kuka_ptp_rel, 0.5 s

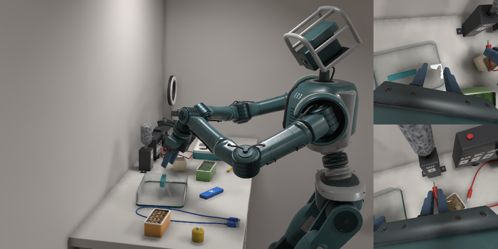R joints 71 6 -71 77 -145 86 65, 605 22 86, 59 0 -81, -1 -100 -1, 11. L joints 63 37 -54 93 -121 86 24, 580 181 94, 39 -15 -91, -34 -94 1, 40. Torso joints 406. Base. Camera 226 1821 666, 17 -95 -25, -98 -18 2

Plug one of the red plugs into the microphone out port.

R: PTP_REL {A1 -0.44, A2 -1.11, A3 -0.54, A4 -4.43, A5 -0.46, A6 -3.22, A7 -0.98}
R: GRIP(0.4)
